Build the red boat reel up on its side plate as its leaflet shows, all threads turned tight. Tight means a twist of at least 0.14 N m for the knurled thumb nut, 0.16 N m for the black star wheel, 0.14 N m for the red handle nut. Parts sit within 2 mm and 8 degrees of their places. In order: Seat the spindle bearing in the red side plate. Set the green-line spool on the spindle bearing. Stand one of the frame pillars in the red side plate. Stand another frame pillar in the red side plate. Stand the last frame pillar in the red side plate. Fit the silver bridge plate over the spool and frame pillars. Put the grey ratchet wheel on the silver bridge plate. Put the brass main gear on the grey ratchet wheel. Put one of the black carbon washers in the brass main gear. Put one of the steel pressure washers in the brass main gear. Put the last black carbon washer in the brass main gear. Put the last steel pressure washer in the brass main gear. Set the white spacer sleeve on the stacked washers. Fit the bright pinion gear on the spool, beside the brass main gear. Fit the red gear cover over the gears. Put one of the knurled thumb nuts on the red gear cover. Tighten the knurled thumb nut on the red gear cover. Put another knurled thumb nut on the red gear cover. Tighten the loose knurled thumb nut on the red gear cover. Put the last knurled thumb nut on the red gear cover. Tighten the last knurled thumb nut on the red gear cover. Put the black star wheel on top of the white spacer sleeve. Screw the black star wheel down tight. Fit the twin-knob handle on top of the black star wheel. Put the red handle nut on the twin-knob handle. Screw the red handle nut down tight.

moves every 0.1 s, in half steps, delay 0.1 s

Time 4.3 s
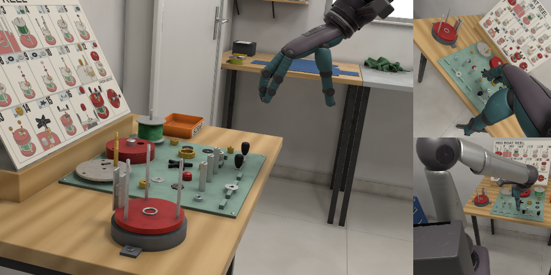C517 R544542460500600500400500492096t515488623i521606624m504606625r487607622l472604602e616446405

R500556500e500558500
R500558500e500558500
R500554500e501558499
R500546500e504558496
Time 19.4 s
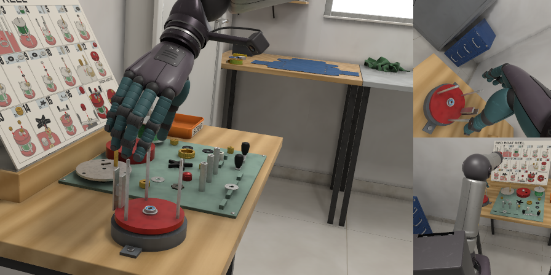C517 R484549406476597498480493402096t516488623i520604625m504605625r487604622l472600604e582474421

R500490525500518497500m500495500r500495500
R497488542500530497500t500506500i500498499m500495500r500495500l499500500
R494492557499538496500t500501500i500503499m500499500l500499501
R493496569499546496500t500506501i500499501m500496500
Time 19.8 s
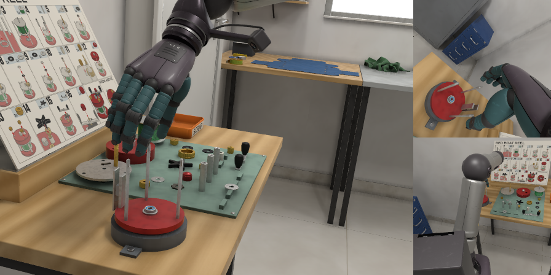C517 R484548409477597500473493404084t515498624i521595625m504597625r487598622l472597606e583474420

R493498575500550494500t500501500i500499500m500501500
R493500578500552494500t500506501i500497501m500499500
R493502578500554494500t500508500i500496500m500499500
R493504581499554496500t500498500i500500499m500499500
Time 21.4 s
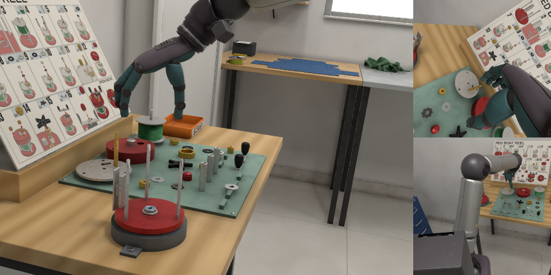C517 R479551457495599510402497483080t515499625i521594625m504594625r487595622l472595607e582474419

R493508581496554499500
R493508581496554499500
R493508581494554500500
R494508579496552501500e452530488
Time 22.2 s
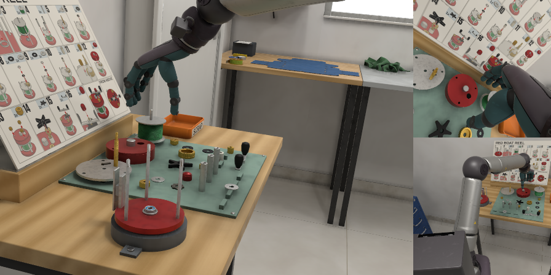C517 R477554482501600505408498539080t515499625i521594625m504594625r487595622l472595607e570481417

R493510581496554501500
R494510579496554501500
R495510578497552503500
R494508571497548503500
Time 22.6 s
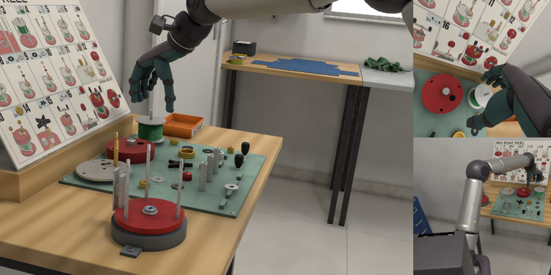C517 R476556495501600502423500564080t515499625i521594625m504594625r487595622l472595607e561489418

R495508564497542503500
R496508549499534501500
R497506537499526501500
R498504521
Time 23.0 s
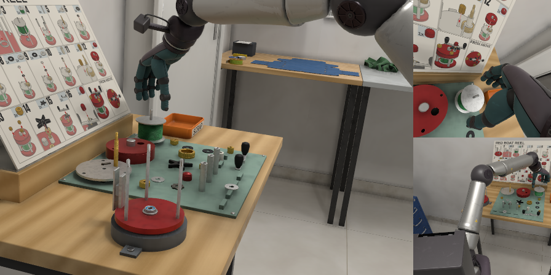C517 R475557505500600500440500580080t515499625i521594625m504594625r487595622l472595607e555497421

hold
hold
hold
hold
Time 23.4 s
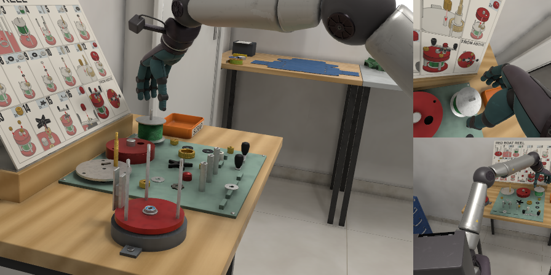C517 R474558508500600500446500584080t515499625i521594625m504594625r487595622l472595607e553499423

R503520500
R506542500
R506564500
R506570500
R504562499
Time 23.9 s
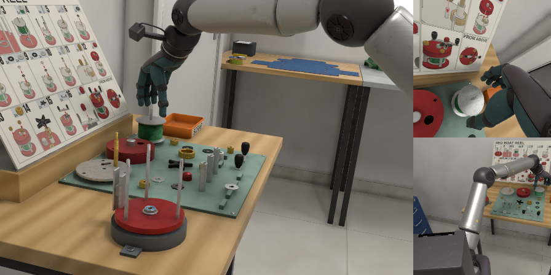C517 R474563508500600500446500584080t515499625i521594625m504594625r487595622l472595607e552500423

R504548499501502501500
R504530499
hold
hold
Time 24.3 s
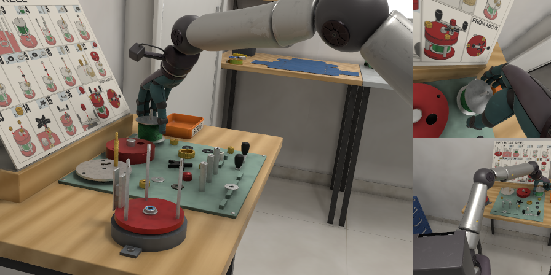C517 R475571508500600500446500584080t515499625i521594625m504594625r487595622l472595607e551502422

R501500499500500500500t500504500i500493501m500494500r500494500l500497501
Rt500510500i500487501m500488500r500488500l500492502
R501498499i500488500m500488500r500488500l500490502
Rt500509500i500491500m500488500r500488500l500491501
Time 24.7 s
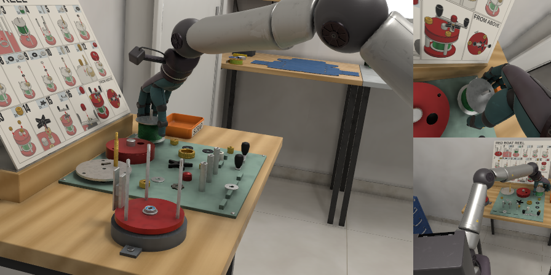C517 R475572508500600500446500584071t515503625i521588626m504589626r487589622l472592608e551502422

Rt500509500i500502500m500495500r500495500l500493500
Rt500508500i500504500m500495500r500495500l500494500
Rt500501499i500496499m500500499r500496500l500495500
Rt501504499i500489499m500499499r500497500
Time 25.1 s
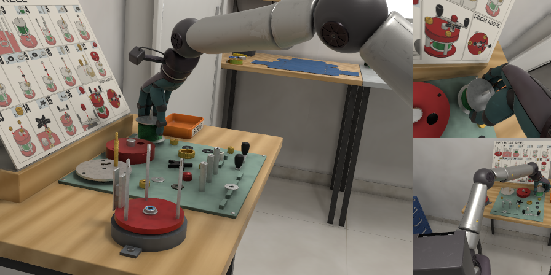C517 R475572508500600500446500584054t515513625i521585626m504579626r487579622l472581609e551502422

Rt501509499i499486499m500497499
Rt501511499i499491499m500498499
Rt501515499i499488499m500494500r500495500l500495500
hold
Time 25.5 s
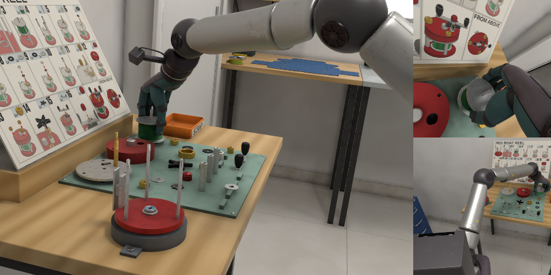C517 R475572508500600500446500584050t515513624i521580625m504577625r487576622l472578609e551502422

hold
hold
hold
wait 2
R501496496
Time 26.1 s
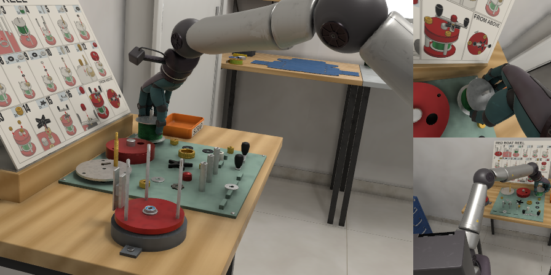C517 R475572508500600500446500584048t515514624i521580625m504575625r487571622l472573609e551502422

hold
hold
R503496497
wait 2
R503480492500502500500t500513499i500487499
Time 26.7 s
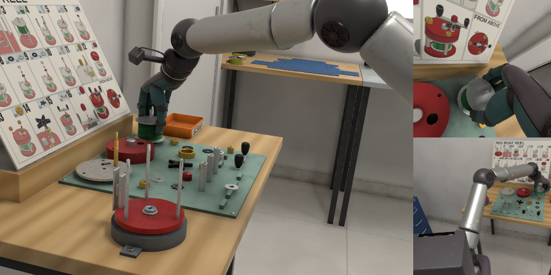C517 R475572508500600500446500584048t515514624i521580625m504575625r487571622l472573609e551502422

R504462479500504500500
R507444453500510500500
R510436422500518500500
R515434395500526500500t500512499i499490499
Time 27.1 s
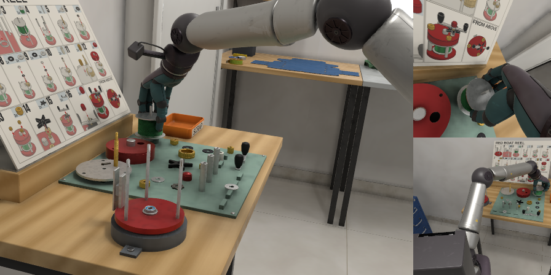C517 R475569506500600500448500585048t515514624i521579626m504575625r487571622l472573609e551500419

R516436374500532500500t500511499
R519440360500536500500m500498499e515472370
R519444354500536500500t501510499i500491499e518480370
R522448352499538499500i500490499
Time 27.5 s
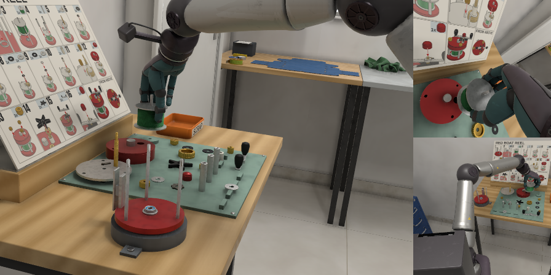C517 R477559488499600500461499592048t514514624i521579626m504575625r487571622l472573609e553494402

R522450352499538499500t501511499i500489499
R520452350500538497500t501512499
R520454350501538499500t501513499m501497499
R519458349501538499500
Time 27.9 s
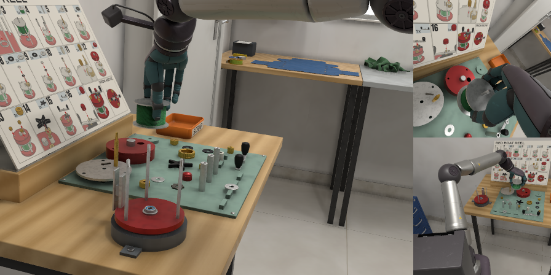C517 R479552466500600500480500598048t514514624i522579625m504574625r487571622l472573609e557492384

R520460347500538500500
R520462347499540499500
R520464347499540499500
R520468347499540499500t502512499e516524434
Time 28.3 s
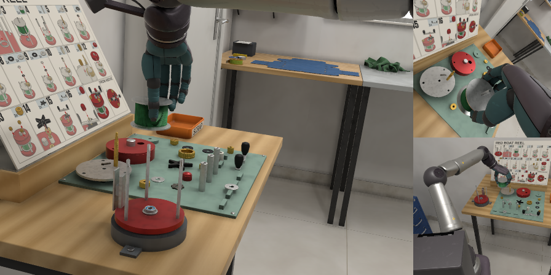C517 R482546442499600500500500600048t514514624i522579626m504574625r487571622l472573609e562492370

R519474349500538500500
R519484360500536500500
R518494376500532497500
R515506407499524499500
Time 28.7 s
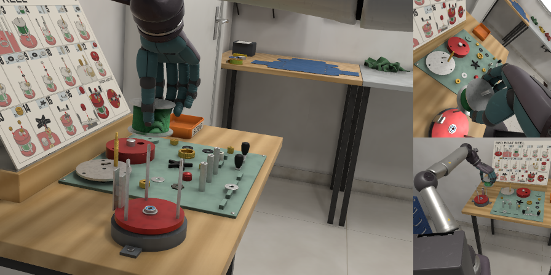C517 R485542419499600501521500598048t515514624i522579626m504574625r487571622l472573609e565495360

R510516436499516499500
R506516466
hold
hold
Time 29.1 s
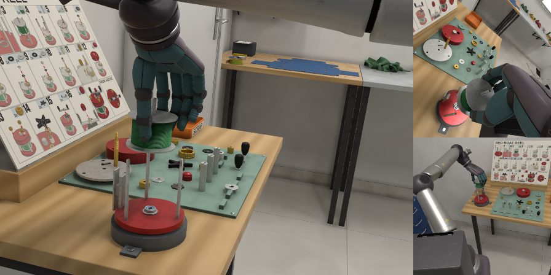C517 R486543407500600500531500595048t515514624i522579626m504574625r487571622l472573609e566498356

hold
hold
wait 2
Rt502513498i498489498
R503500506
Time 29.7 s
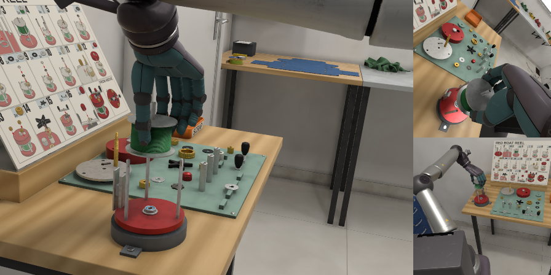C517 R486544406500600500531500595048t515514624i522579626m504574625r487571622l472573609e566498355

hold
hold
hold
hold
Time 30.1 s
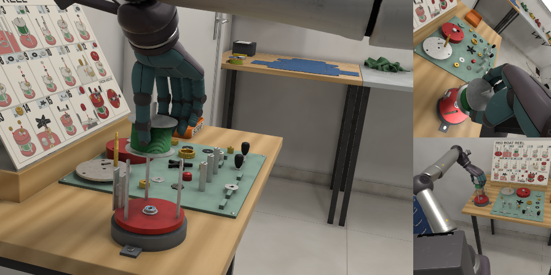C517 R486544406500600500531500595047t516514624i521578625m504574625r487571622l472573609e566498355

R503500503503500497500
R506504503504500496500t501512499i500490499
R506520503
R506538503
R503558503
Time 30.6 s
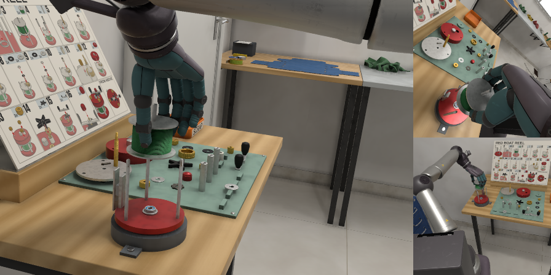C517 R487545407502600502531498595047t516514624i521578625m504574625r487571622l472573609e565499355

R503572503t500511499
R503574503
R503568503
R503554503
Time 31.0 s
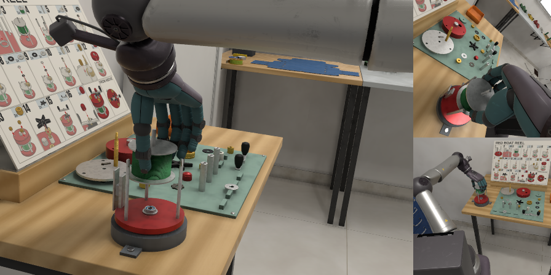C517 R487555407502600502531497595047t516514624i521578625m504574625r487571622l472573609e565502353

R501540501
R501524501
hold
hold
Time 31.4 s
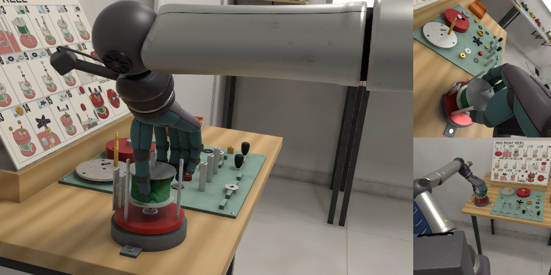C517 R487563407502600502531497595047t516514624i521578625m504574625r487571622l472573609e564504351

hold
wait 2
R503500503
R504504501
R504508501
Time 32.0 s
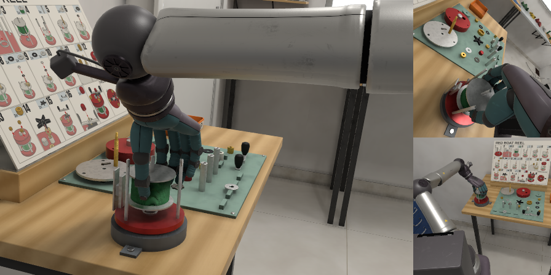C517 R487564407502600502531497595047t516514624i521578625m504574625r487571622l472573609e564504351

R503510500
R501512501
R501514501t500508500i499493500
Rt500503500i500498500m500499500
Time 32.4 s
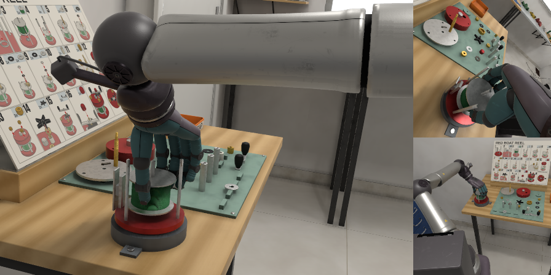C517 R487566407502600502531497595047t516514624i521578625m504574625r487571622l472573609e564505351

Rt500499500i500501500m500501500r500501500l500501500
R501500501500500500500t500497500i500503500m500504500r500504500l500504500
Rt500495500i500505500m500506500r500506500l500506500
Rt500487500i500513500m500516500r500519500l500517499
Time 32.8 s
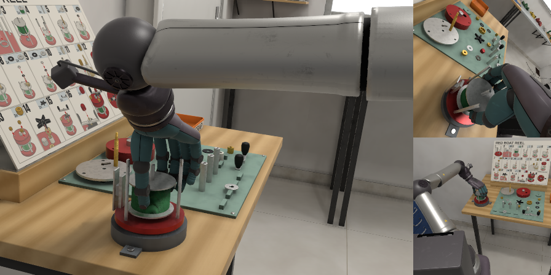C517 R487567407502600502531497595053t515511624i521581625m504576625r487573622l472575609e564505350

Rt500490500i500510500r500516500
Rt500495500m500510500r500513500l501510499
hold
hold
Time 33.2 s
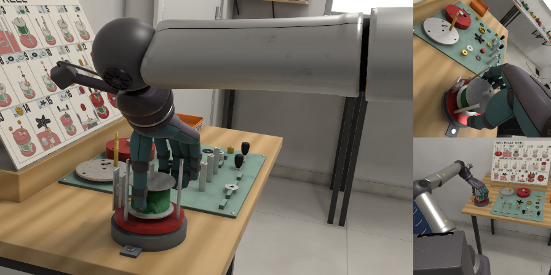C517 R487567407502600502531497595075t515501624i521592625m504591625r487591622l473591608e564505350

hold
Rl500501500
hold
Rl499502500
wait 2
R503482503
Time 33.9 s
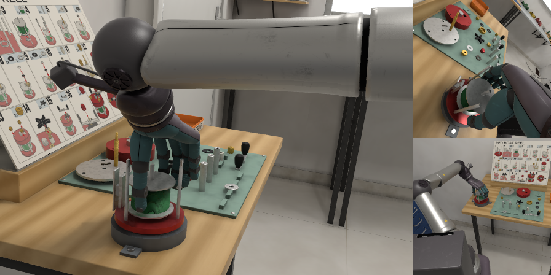C517 R487567407502600502531497595075t515502624i521592625m504591625r487592622l472592608e564505350

R503466503
R501452501
R501450501
R501462501
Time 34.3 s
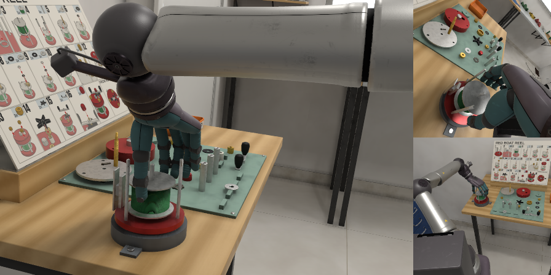C517 R487562407502600502531497595075t515502624i521592625m504591625r487592622l472592608e564504351

hold
hold
hold
hold
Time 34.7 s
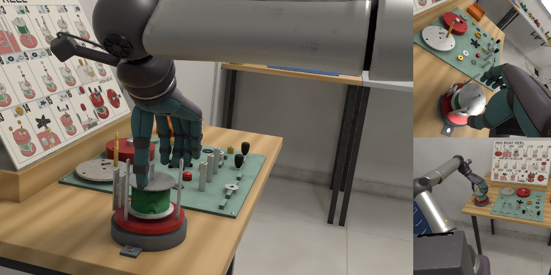C517 R487558407502600502531497595075t515502624i521592625m504591625r487592622l472592608e565502352

hold
Rt500499500i499502500m500495499r500499500
Rt500494500i497507500m500475491r500482496l501494502
Rt500489500i495511499m501460473r501458480l504468499
Rt500488499i495511498m502461458r503452455l507448478
Rt500492499i498507499m500479463r503469451l505457456
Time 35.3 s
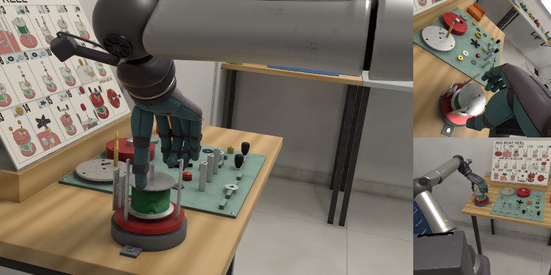C517 R487558407502600502531497595072t515496624i519599625m506566615r487571617l474581611e565502352

Rt500496499i497504499r502489469l503480456
Rm501498491l500494462
Rm501498495r500500498l500501487
R503496506t500505501i499495501r500500496
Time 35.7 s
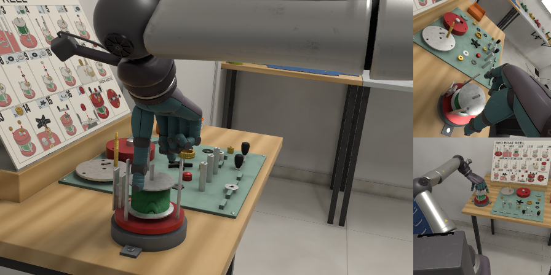C517 R487558406502600502531497595073t515488623i516606624m506545578r490540571l478539563e565502352

R506476509t500512502i500489502
R508456517500496503500t500513501i500487501r500500497e511484503
R521446544501488507500t500513500i500487500l501500501
R536452574501478513500t500510500i500489500
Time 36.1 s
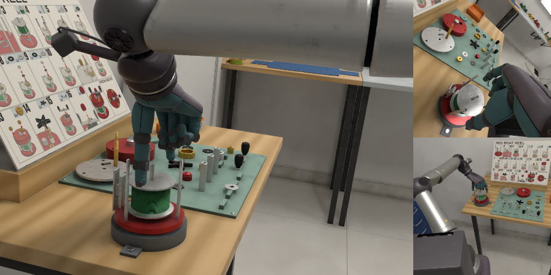C517 R487556407502600502531497595056t515498625i515595626m507543574r490540567l478539559e565501352

R552480603501468516500t500511500i500488500
R560510620501464518500t500513500i500487500
R563536626501462521500t500511500i500488500
R563548626501462521500t500510500i500488500
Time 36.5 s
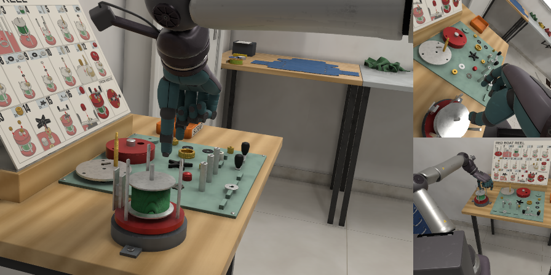C517 R493551420495600502518499598035t515512625i515580625m507543574r490540566l479539560e574492353

R559552616500464520500t500509500i500493500
R552548601500468517500t500509500i500495500
R541540578500476514500t500500499i500497499
R531532557500484511500t501505498i501490498m500500498r500500498l500500498
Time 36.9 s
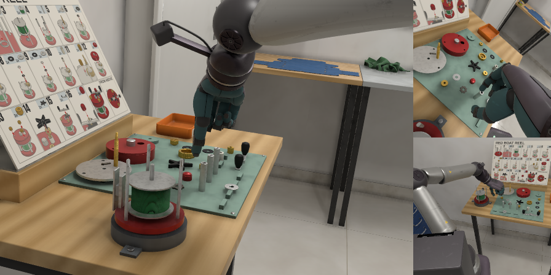C517 R502559438484599500499500600018t515524625i515569625m507543574r490540566l479539560e581483360

R518520535t500502499i500498499m499500500r500500499l500500499
Rt501509499i501494499m500500498r500500498l500500499
Rt501513498i501492498m500500497r500500497l500500497
R503500503500498500500t501513497i502489497
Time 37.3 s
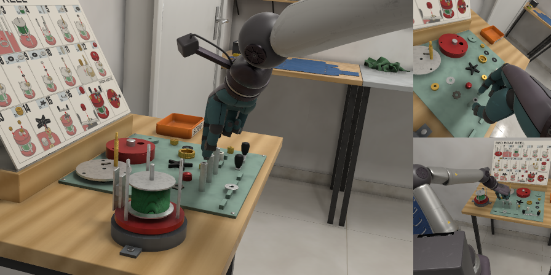C517 R505563445480598498492500600011t516528623i516564624m506543573r490540565l479539559e582480364

Rt499497501i499504501m500500502r500500502l500500502
Rt499490503i498510503m500500502r500500502l500500502
Rm500500502r500500502
R501502501m500500502r500500501l500500501
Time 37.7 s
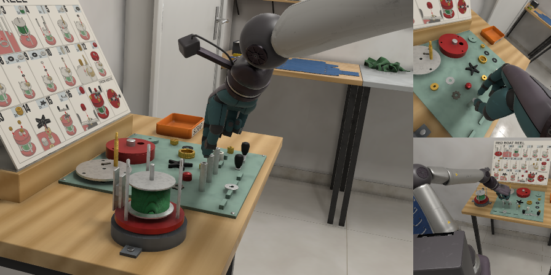C517 R505563445480598498491500600006t515532623i516562624m507543573r490540565l479539559e583479365

R501518501
R503532500499500501500
R503540500
R503536500
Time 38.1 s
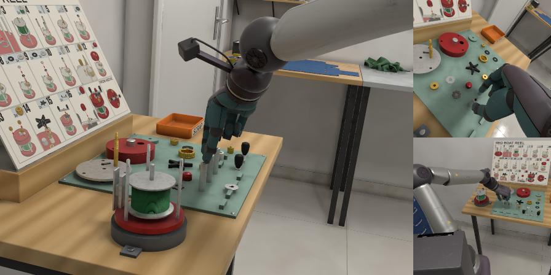C517 R505565445480598498491500600013t515527625i515566625m507543575r490540566l478539559e582480365

hold
R501512501
hold
Rt500507500i500495500
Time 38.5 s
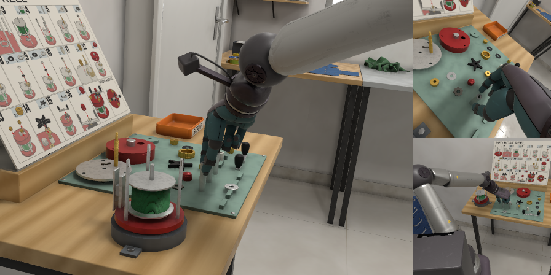C517 R505569445479598498491500600013t515527625i515566625m507543575r490540566l478539559e580481365

hold
Rt500507500i501495500
Rt500506500i501494500
Rt500506500
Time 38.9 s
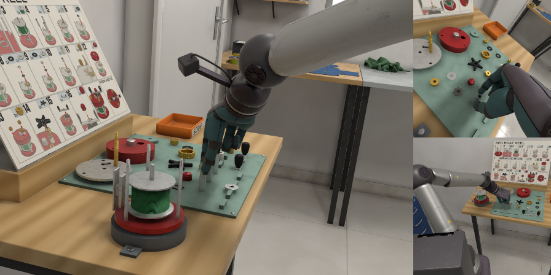C517 R505570445479598498491500600004t515533625i515562626m507543575r490540566l478539559e580481365

Rt499506500i500495500
Rt500503499i500497499
Rt501507497i501492497m500500498r500501499l501500499
Rt501511495i502488495m500500497r500500497l501500497
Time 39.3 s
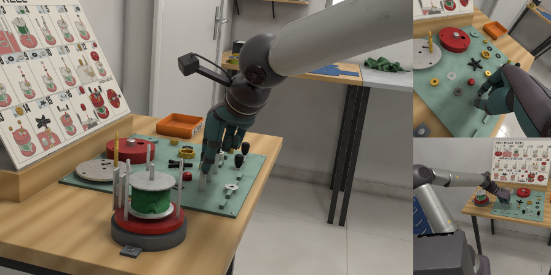C517 R505569445479598498491500600000t515536626i516559626m507543575r490540566l478539559e580481365

Rt501512496
Rt501513495m500500497r500500497
Rt501513496m500500497r500500497l501500498
Rm500500497r500500497l501501498
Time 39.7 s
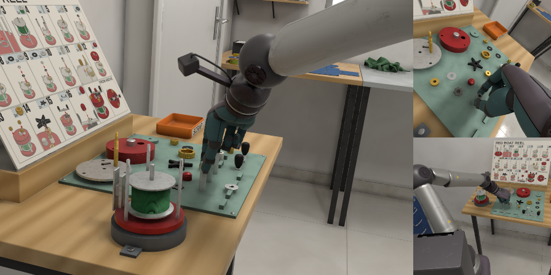C517 R505570445479598498491500600000t515536624i516557625m507543572r490540563l479539557e580481365

Rm500500497r500500497l500500498
Rm500500497r500500497l500500498
hold
Rm500500497r500501498l500501498
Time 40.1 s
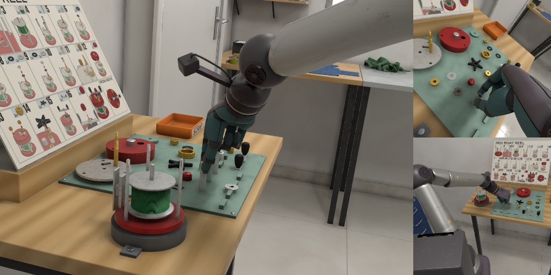C517 R505570445479598498491500600000t515537624i516558625m507544567r491540559l479539554e580481365

hold
Rm500500497r499501498
R501498501
R503484500m500501498r499501499l500501499
R503466497
R497444480500504500500
